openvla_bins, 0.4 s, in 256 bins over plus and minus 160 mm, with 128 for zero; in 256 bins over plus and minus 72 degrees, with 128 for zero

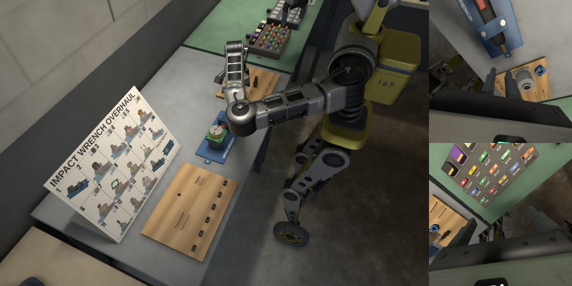R 376 -594 1383, 0 62 79, 81 -46 36, 110. L 94 -196 1136, 12 55 82, -45 -71 54, 20. Base. Camera 911, 0 -62 -79

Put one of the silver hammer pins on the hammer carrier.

128 128 128 128 128 128 255 161 80 165 124 126 137 47 128 128 128
